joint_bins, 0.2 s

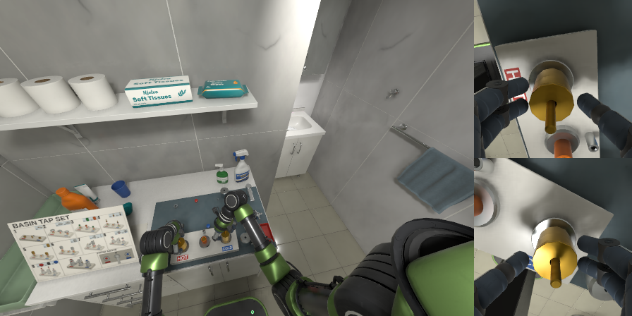R joints -21 4 106 43 -111 95, 420 -18 1010, 1 0 -100, 52 -86 0, 47, tips 0 -32 145, 12 32 147, -12 32 146. L joints -3 -16 125 8 -70 168, 422 191 1009, 1 0 -100, 97 -25 1, 47, tips 0 33 145, 12 -32 147, -12 -32 147. Torso joints 781. Base. Camera 114 -15 1792, 71 -14 -69, -19 -98 0

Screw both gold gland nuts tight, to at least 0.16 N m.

128 127 128 128 129 129 85 128 131 129 128 124 128 128 124 128 128 127 128 128 128 128 84 128 124 128 128 132 128 128 132 128 128 128 128 128
